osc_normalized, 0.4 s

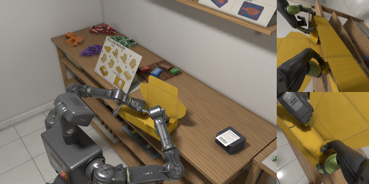R 512 -92 914, -6 -3 -100, 92 39 -7, 50, tips 15 15 124, 23 78 125, 7 81 125, -10 41 61, -21 40 55. L 570 105 880, 62 16 -77, -28 96 -2, 0, tips 15 -44 121, 18 -55 124, 7 -55 122, -10 -43 56, -22 -42 51. Base. Camera -303 -823 2022, 53 59 -61, 74 -67 0

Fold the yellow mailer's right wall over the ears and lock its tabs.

[-0.017, -0.091, 0.003, -0.016, -0.070, 0.493, -0.05, -0.001, -0.020, 0.000, -0.001, 0.007, 0.001, -0.002, 0.011, 0.006, 0.001, -0.001, 0.011, 0.001, -0.004, 0.018, -0.001, -0.001, 0.001, 0.000, 0.000, 0.000, 1.00, 0.000, 0.000, 0.000, 0.000, 0.000, 0.000, 0.000, 0.000, 0.000, 0.000, 0.000, 0.000, 0.000, 0.000, 0.000, 0.000, 0.000, 0.000]
